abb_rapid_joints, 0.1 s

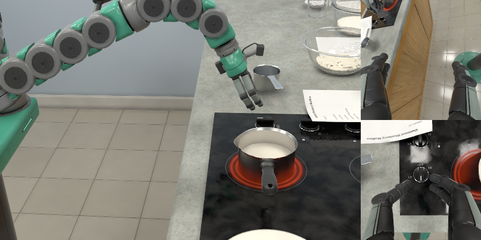R joints 11 21 -10 1 5 29 100, 899 -146 1075, 45 0 -89, 1 -100 0, 36, tips 0 -27 146, 12 26 147, -12 26 147. L joints 21 -1 23 27 0 23 -22, 462 250 1144, 35 -64 -68, -92 -11 -37, 126, tips 0 75 145, 12 -74 147, -12 -74 147. Camera 845 -1439 1733, -9 87 -49, 100 9 -4
T_ROB_R: MoveAbsJ [11.3,20.6,-10.1,0.7,5.5,29.0,99.6], vmax, fine, tool0;
T_ROB_R: g_MoveTo 36.0;
T_ROB_R: Set_thumb [0.0,-27.1,145.7];
T_ROB_R: Set_index [11.5,26.0,146.7];
T_ROB_R: Set_middle [-11.5,26.0,146.7];
T_ROB_L: MoveAbsJ [21.1,-1.4,23.4,26.9,-0.2,23.4,-22.0], vmax, fine, tool0;
T_ROB_L: g_MoveTo 126.1;
T_ROB_L: Set_thumb [0.0,75.2,145.4];
T_ROB_L: Set_index [11.5,-74.1,146.5];
T_ROB_L: Set_middle [-11.5,-74.1,146.5];

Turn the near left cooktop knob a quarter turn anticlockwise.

T_ROB_R: MoveAbsJ [11.2,20.8,-10.1,0.6,5.0,29.0,100.2], vmax, fine, tool0;
T_ROB_R: g_MoveTo 29.3;
T_ROB_R: Set_thumb [0.0,-22.1,145.7];
T_ROB_R: Set_index [11.5,21.0,146.7];
T_ROB_R: Set_middle [-11.5,21.0,146.7];
